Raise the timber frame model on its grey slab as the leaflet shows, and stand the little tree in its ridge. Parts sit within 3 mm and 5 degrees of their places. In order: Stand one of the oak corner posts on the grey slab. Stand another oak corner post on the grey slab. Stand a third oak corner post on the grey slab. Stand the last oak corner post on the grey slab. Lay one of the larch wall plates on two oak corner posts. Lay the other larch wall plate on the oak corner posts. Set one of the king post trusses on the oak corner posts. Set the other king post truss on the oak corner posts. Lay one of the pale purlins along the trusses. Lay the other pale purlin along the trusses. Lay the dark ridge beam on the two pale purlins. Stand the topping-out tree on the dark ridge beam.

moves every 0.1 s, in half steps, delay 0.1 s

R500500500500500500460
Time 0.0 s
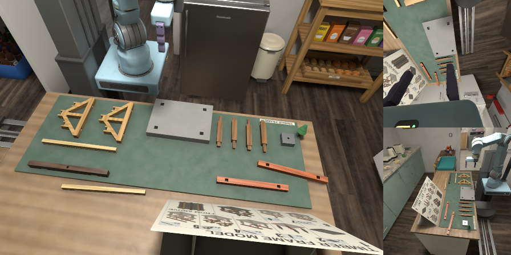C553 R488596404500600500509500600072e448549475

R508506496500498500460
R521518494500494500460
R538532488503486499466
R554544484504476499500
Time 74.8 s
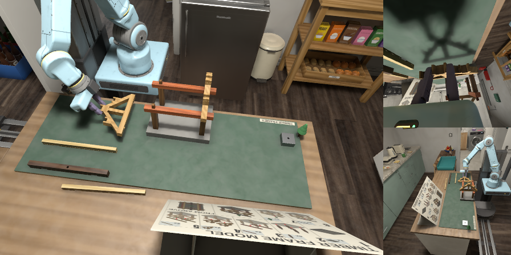C553 R432661395543590496509500600026e420557450

R525442502505500535500
R527444501505500535500
R529444501505500535500
R529446501505500535500
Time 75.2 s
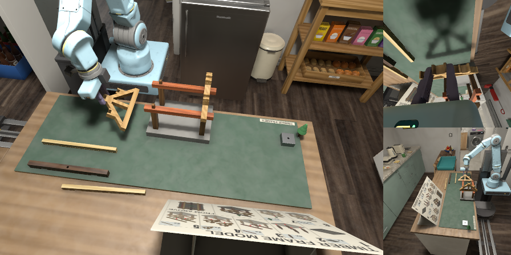C553 R437649395517599499510499600026e434552461

R531446502505500535500
R534446501505500535500
R535446501504500537500
R537448502504500537500
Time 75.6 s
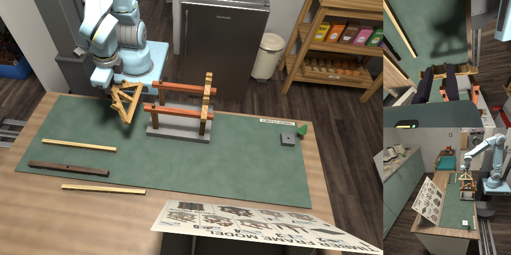C553 R444637396489599502510499599026e440550467

R537450502505500535500
R539452503505500535500
R542454501505500535500
R546456503505500535500
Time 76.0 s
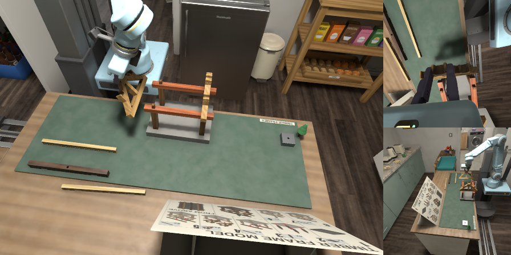C553 R453624396460591505511499599026e445550465

R547458503507500536500e520510460
R549462504507500536500
R550466502505500535500
R556472504505500535500
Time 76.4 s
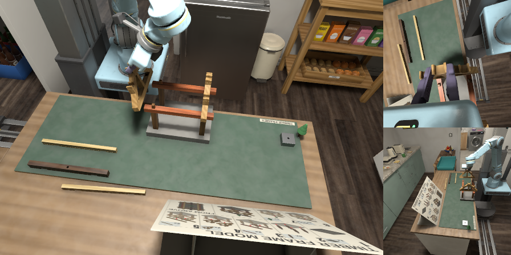C553 R464615397437577507511499599026e451553457

R558480503507500536500
R559496501506500532500
R556510502504500527500
R535520503503500516500
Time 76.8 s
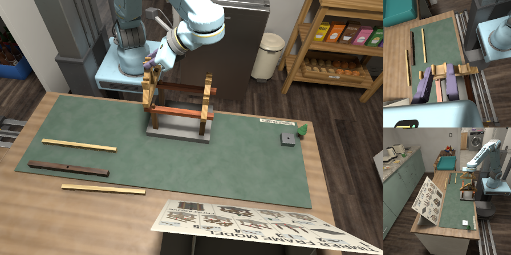C553 R475613397422561509511499599026e460557450

R512524502502500507500
R498516499
R501508498
hold
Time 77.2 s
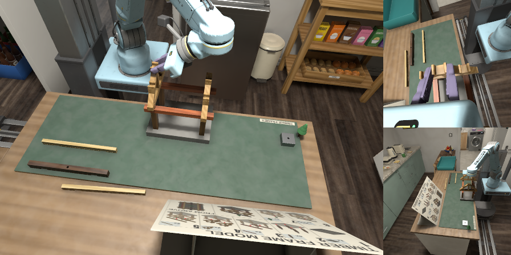C553 R478617398418557510511499599026e465560445

hold
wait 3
R499502502
R499504502499500502500
R499506502
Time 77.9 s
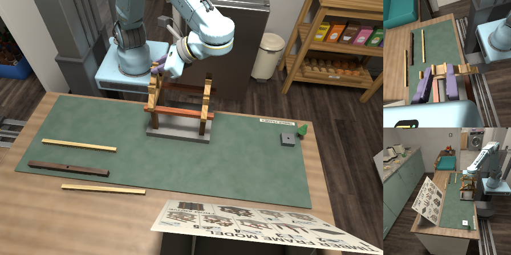C553 R478617398418557510511499599026e465560445

R499506502
R500506500
R500506500
R500508500
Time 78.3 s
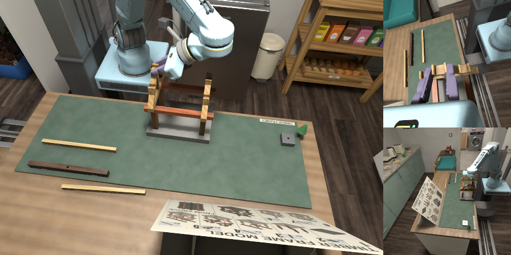C553 R478619398418557510511499599026e465560445

R500508500
R500510500
R500510500
R500510500
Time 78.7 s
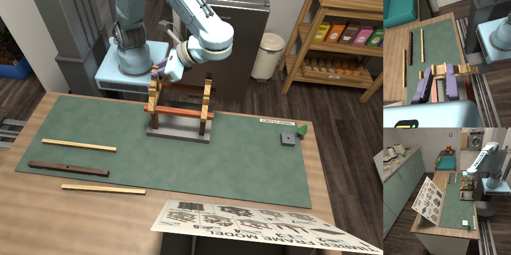C553 R478621398418556510511499599026e465560444

R500510500
R500506500
R500502500
hold
hold
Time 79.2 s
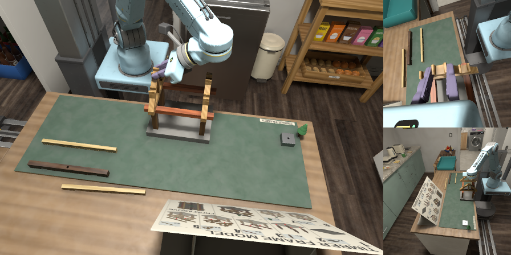C553 R478622398418557510511499599026e465561443

R499502502500500500512
R499500502
R499500502
R503498503
R514492503
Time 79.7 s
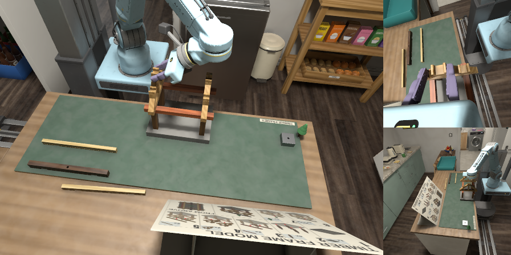C553 R478622398418556510511499599038e465561444

R525482500
R526470492501500496500e509504499
R516464484500500494500
R482468473498500489500
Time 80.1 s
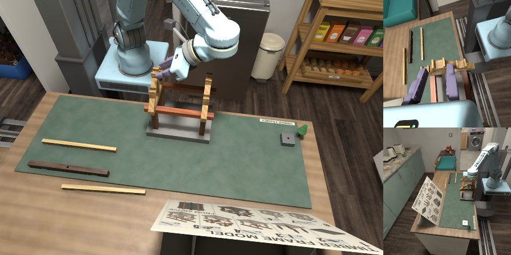C553 R482618398419557510511499599038e467561444

R447480463497498484486
R420496456498500480500
R414512456498500476500
R413526458495500471500
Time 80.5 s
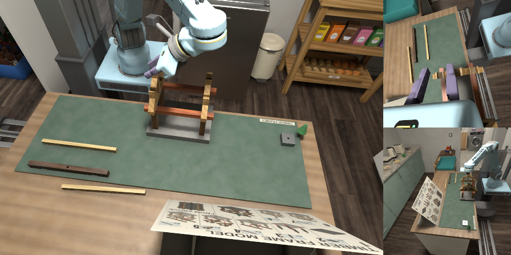C553 R471615389427568509511499599025e457558445

R410536459494500466500
R416544461495498465500e439492507
R417552464495498465500
R422558467495500465500
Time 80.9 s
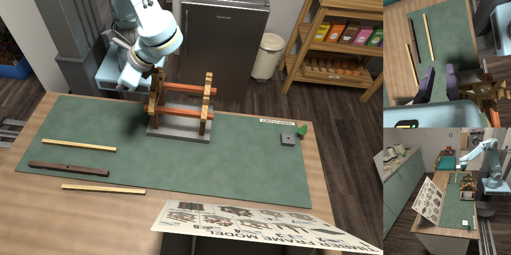C553 R452623380446584506510499599024e444556447

R427562467495500465500
R429564467495498465500
R430570470495498465500
R434574471494500466500
